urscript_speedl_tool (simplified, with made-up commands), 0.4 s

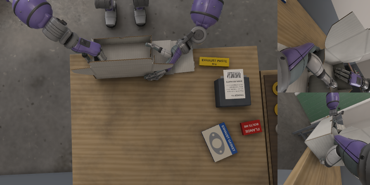R -179 1232 248, 12 82 -56, 99 -11 4, 12, tips 15 33 123, 21 59 124, 4 61 124, -13 64 121. L 27 1197 248, -100 6 4, 3 -23 97, 96, tips 24 18 120, 21 -110 123, 4 -109 124, -13 -114 118. Base. Camera 2057, -1 99 10, 100 1 0

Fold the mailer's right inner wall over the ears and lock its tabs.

right: speedl(in_tool([-0.029, 0.002, -0.040, 0.13, 0.00, -0.09]), a=5)
right: rq_move(200)
right: set_thumb([-0.003, -0.012, 0.002])
right: set_index([0.000, 0.003, 0.001])
right: set_middle([0.000, 0.003, 0.001])
right: set_ring([0.000, 0.000, 0.000])
left: speedl(in_tool([0.000, 0.000, 0.000, 0.00, 0.00, 0.00]), a=5)
left: rq_move(0)
left: set_thumb([0.000, 0.000, 0.000])
left: set_index([0.000, 0.000, 0.000])
left: set_middle([0.000, 0.000, 0.000])
left: set_ring([0.000, 0.000, 0.000])
set_base([0.000, 0.000, 0.000])
